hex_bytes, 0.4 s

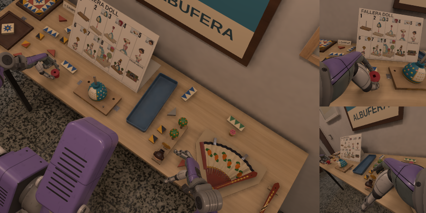R 121 1227 376, -66 71 25, 35 0 94, 96, tips 15 -12 123, 21 106 124, 4 106 125, -13 107 122. L -380 1308 816, 60 77 -23, -36 0 -93, 18, tips 15 -22 124, 16 -67 125, 7 -44 63, -10 -42 56. Base. Camera 1383, 5 89 45, 100 -6 0

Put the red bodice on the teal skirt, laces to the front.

800800800800800800000800800800800800800800800800800800800A8880A821A3D7FA552F7E800800800800800800800800800800800800800800800
